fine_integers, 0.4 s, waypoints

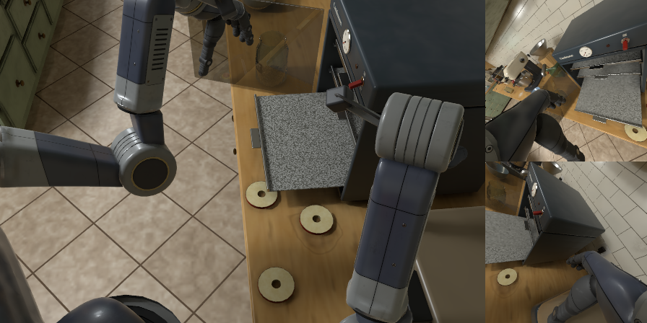R 526 -274 281, 0 0 -100, 100 0 0, 96, tips 15 -12 123, 21 106 124, 4 106 125, -13 107 122, -28 104 102. L 557 98 303, 0 0 -100, -100 0 0, 96, tips 15 12 123, 21 -105 124, 4 -106 125, -13 -107 122, -28 -104 102. Camera 83 -352 807, 47 41 -78, 65 -76 -1
52553,-27366,28055,-22192,-22201,6,9600,1492,-1200,12307,2112,10562,12425,393,10631,12533,-1256,10666,12164,-2809,10436,10223,55704,9767,30289,22208,-22209,-37,9600,1507,1163,12318,2107,-10508,12441,401,-10603,12529,-1254,-10663,12155,-2814,-10436,10223

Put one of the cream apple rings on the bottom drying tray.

52570,-27341,28073,-22202,-22202,-2,9600,1492,-1200,12307,2112,10562,12425,393,10631,12533,-1256,10666,12164,-2809,10436,10223,52551,5145,26481,20661,-23650,63,8051,1519,309,12435,2100,-9689,12531,406,-9897,12531,-1249,-9662,12167,-2819,-9662,10627
